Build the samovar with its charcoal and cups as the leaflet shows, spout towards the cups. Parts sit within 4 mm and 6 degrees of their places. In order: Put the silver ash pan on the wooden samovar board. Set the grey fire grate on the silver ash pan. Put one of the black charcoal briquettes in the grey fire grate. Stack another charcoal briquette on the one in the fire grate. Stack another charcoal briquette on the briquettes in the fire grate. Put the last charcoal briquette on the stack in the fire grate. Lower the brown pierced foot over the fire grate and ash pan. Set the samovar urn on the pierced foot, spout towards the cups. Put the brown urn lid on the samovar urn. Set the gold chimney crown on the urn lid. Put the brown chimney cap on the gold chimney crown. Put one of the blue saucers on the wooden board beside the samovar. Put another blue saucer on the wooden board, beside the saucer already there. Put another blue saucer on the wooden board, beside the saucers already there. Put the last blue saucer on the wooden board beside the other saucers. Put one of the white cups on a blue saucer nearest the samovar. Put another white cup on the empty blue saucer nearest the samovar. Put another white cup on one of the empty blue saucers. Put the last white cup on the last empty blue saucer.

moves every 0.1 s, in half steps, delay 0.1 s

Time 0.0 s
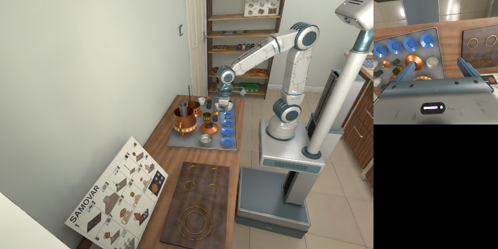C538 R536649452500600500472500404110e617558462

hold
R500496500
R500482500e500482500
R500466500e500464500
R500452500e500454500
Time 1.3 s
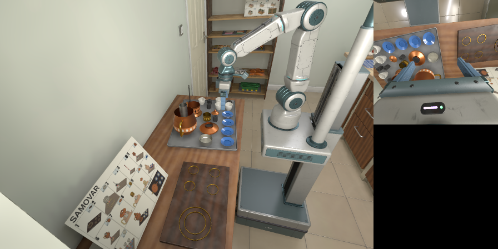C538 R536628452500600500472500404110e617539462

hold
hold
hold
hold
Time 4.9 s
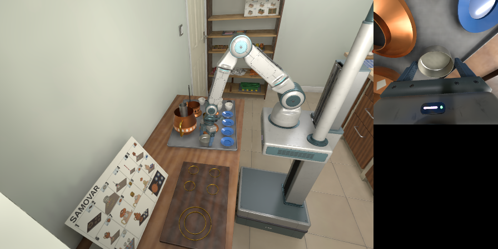C538 R511705466483598491547500412096e555566477

R502498500500500500460
R502498500500500500460
R500500500500500500460
R500500500500500500490
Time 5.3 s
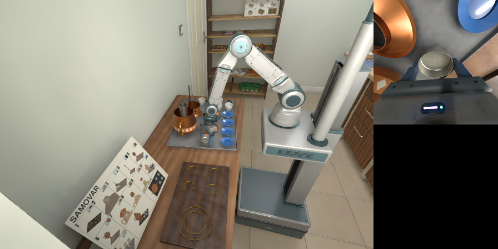C538 R511705466483598491547500412084e555566477

R500500500500500500490
R500500500500500500490
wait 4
R500478498
R498456490
R494446462500498500500
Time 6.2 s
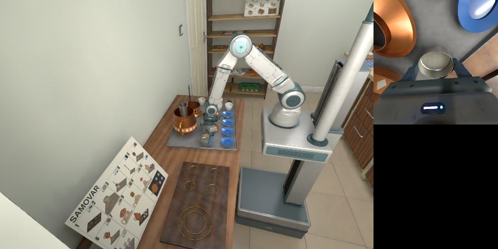C538 R511704466483598491547500412084e556565477

R488452431500496500500
R483468408500494500500
R482484395500494500500
R481492392500494500500
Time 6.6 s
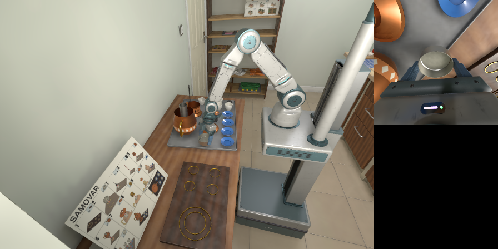C538 R509695454483598491549500413084e560559467

R481494390498494500500
R481492390498492500500
R481492392500492500500
R479492392500494500500
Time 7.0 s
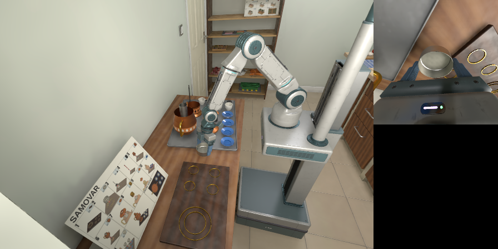C538 R505693431484598489553500415084e559561452

R481494392500494500500
R481494392500494500500
R481492392498492502500
R481492392498492502500
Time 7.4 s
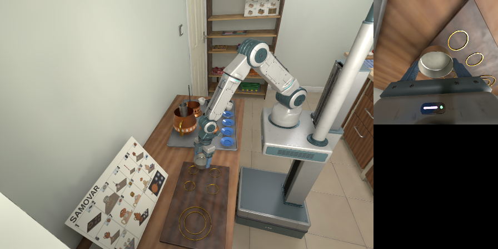C538 R501692409485598489557500418084e559565438

R481492392500494500500
R481492392500494500500
R481492392500494500500
R481492392498494500500
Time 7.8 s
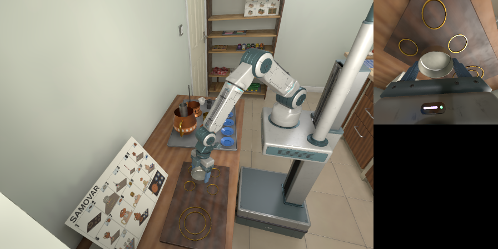C538 R497691386485598488561500421084e559570426

R481492392498492500500
R481492392500492500500e500552441
R481492392500494502500
R481492392498494502500
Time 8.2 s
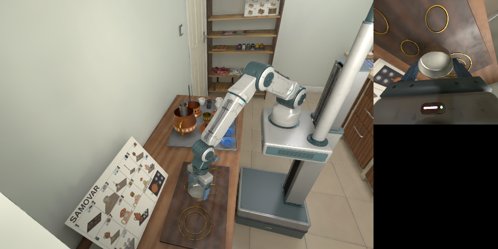C538 R493689364486598488565500424084e559580414

R483496397498494500500
R485512419498494500500
R490528443
R494532473
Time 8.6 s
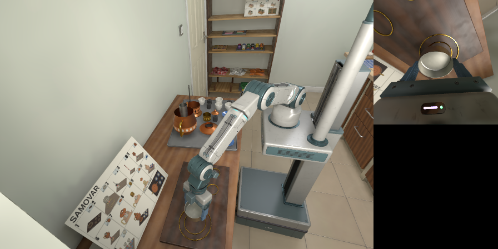C538 R490689343486598487568500427084e558594404

R498528490
R500516500
hold
hold
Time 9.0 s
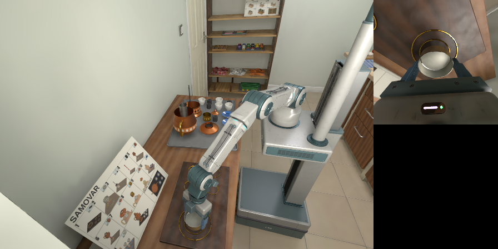C538 R489695339486598486568500427084e557601401

hold
hold
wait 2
R498518502
R498534502502498500500
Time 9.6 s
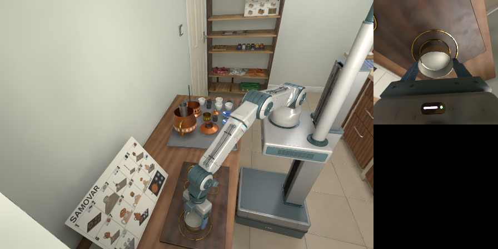C538 R489695339486598486568500427084e557601401

R498538502
R500526500
R500512500
hold
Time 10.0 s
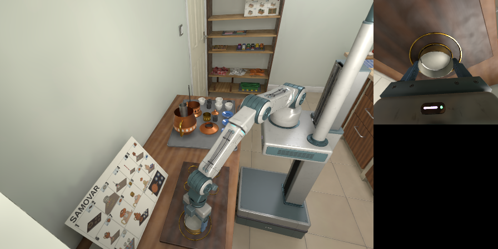C538 R489702339486598487569500427084e556605401

R500502500
hold
hold
R500502500500500500513
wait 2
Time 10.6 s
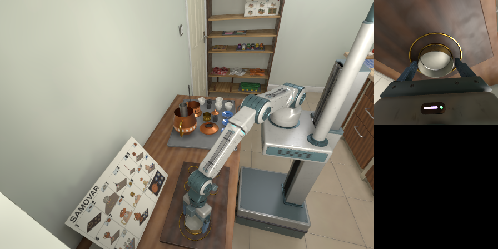C538 R489702339486598487569500427097e556606401

hold
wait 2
R503476505
R507452513500502500500
R513440542498504502500
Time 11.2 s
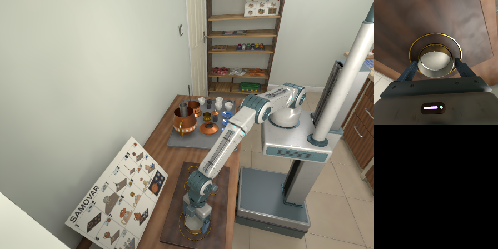C538 R489701340486598487569500427097e556604401

R521446573496508503500
R526454597496510503500
R530462604496510503500
R532468606496510503500
